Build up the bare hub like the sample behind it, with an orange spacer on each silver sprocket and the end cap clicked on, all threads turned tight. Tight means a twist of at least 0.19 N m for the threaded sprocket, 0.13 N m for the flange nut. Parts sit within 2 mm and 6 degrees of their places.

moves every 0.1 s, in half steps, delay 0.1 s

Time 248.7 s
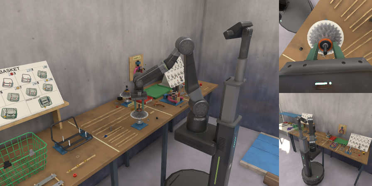C522 R499665587501600500401501486042e570549575

R502510499
R503508501
hold
hold
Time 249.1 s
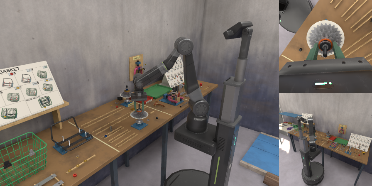C522 R499667587501600500401501486042e569549575

R502500499500500500510
R502500499500500500509
hold
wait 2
R501498502
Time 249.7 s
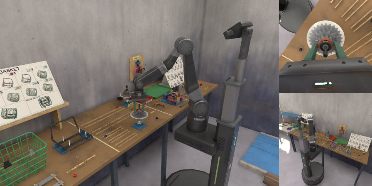C522 R499667587501600500401501486051e569549575

R501494502
R501470502
R502444499
R503432501
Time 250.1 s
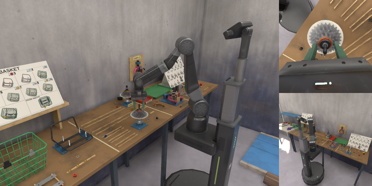C522 R499661587501600500401501486051e573548576

R502436506
R496464525500498500500
R490498550501492502500
R483528583503482503500
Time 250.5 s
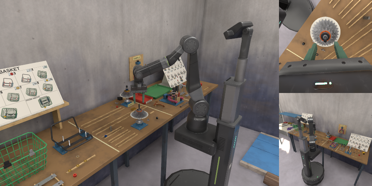C522 R498653593500600500401500483051e576547577

R481544607503472503500
R478552616506464504500
R477554619506460506500
R479556618508458506500
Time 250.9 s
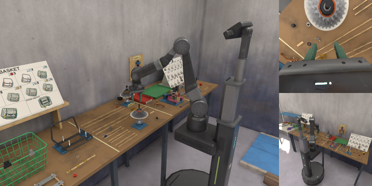C522 R492664617497600502409498459051e564552585

R480558617508456506500
R479560614508458504500
R479560607508462504500
R482558593508470504500
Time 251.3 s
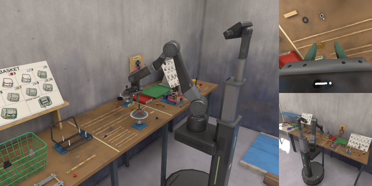C522 R488677642493600505426498433051e551560598

R487552577505478502500
R490546555505486502500
R493540534503492501500
R499522515503496501500
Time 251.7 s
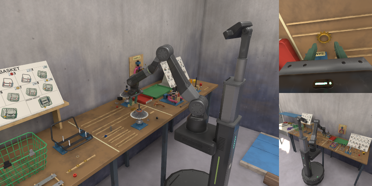C522 R485687655491599507434499425051e543567606

R501506504
hold
hold
hold
hold
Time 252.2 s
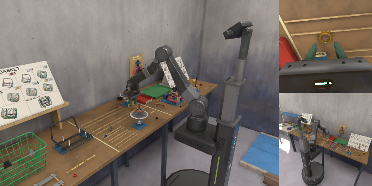C522 R485688655490599508435500424051e543567607

hold
R504498499
hold
R502498499
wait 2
R498514501
R496528501503500501500
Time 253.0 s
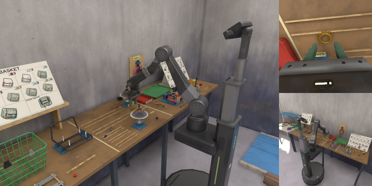C522 R485690655490599508435500424051e542568607

R500532500
R504526499
R504518499
R504512499
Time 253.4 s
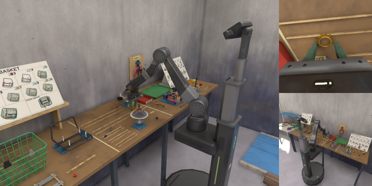C522 R485696655490599509435500424051e539570608

hold
hold
R502498499501500502478
hold
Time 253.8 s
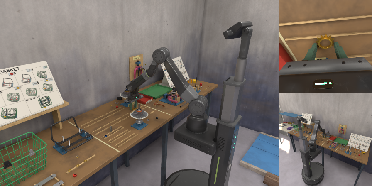C522 R485696655489599509435500424051e539571608

hold
hold
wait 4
R502492499
R502482499500498500500
